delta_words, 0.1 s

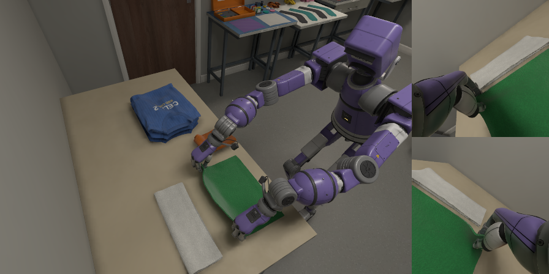R -6 837 601, -6 100 -3, -88 -7 -48, 0, tips 19 38 126, 19 53 126, 4 47 125, -12 47 122. L 139 836 334, -6 100 -4, 88 7 48, 0, tips 16 -42 123, 21 -57 125, 4 -57 125, -12 -52 122. Base. Camera 1697, 1 73 69, 100 -2 0

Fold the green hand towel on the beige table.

R up 2 tipaway 0t499528488i500486494m501494496 L up 2 tipaway 0t501485494i499512495m500506497 B500500500
